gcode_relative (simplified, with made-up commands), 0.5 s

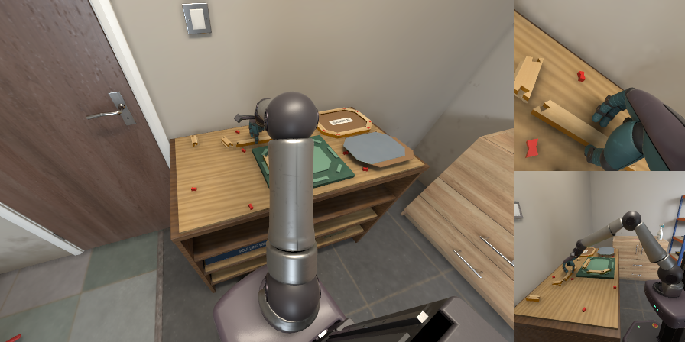R 661 -244 42, 0 0 -100, 97 -25 0, 34, tips 15 22 124, 24 71 125, 6 72 126, -10 40 66, -21 39 60. Base. Camera 12 113 603, 59 -34 -73, -49 -87 0

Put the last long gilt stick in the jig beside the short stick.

G91 G1 X-0.1 Y0.2 Z-3.8 A0.0 B0.0 C0.0 S27.8
M100 (thumb) 0.0 5.5 0.0
M100 (index) 0.0 -4.9 0.0
M100 (middle) 0.0 -5.9 0.0
